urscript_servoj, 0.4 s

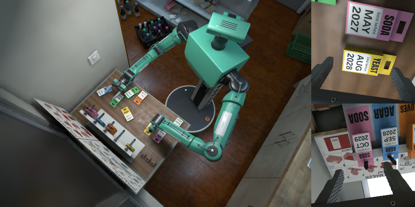R joints 14 28 -19 99 21 -13 10, 718 -238 170, 94 33 0, -33 94 0, 70. L joints 81 36 -103 104 78 -67 -1, 551 114 83, 4 -13 -99, 95 32 0, 102. Torso joints 742. Base. Camera 745 407 1441, -20 -30 -93, -85 53 1
servoj([0.2434, 0.4839, -0.3307, 1.7298, 0.3664, -0.2217, 0.1679]) # right
rq_move(93) # right
servoj([1.4108, 0.6282, -1.7915, 1.8125, 1.3648, -1.1608, -0.0202]) # left
rq_move(19) # left
set_torso([0.742])
set_base([0.000, 0.000, 0.0000])

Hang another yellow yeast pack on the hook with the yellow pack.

servoj([0.2441, 0.4838, -0.3309, 1.7291, 0.3628, -0.2215, 0.1700]) # right
servoj([1.3624, 0.6104, -1.8051, 1.7711, 1.3259, -1.1250, -0.0283]) # left
set_base([0.000, 0.000, 0.0001])
